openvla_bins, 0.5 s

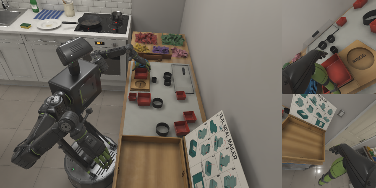R -188 274 906, -5 72 69, 90 33 -28, 96, tips 15 -12 123, 21 106 124, 4 106 125, -13 107 122, -28 104 102. L 4 -198 1740, -2 73 68, -100 -6 3, 96, tips 16 24 118, 20 -116 120, 4 -112 122, -13 -113 118, -27 -106 101. Base. Camera 1140, 5 -72 -69

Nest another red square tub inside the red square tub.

128 128 128 128 128 128 255 128 128 128 128 128 128 128 128 128 128 128 128 128 128 128 132 153 85 126 174 173 255 128 125 130 129 132 130 128 128 128 128 128 128 128 128 128 128 128 128
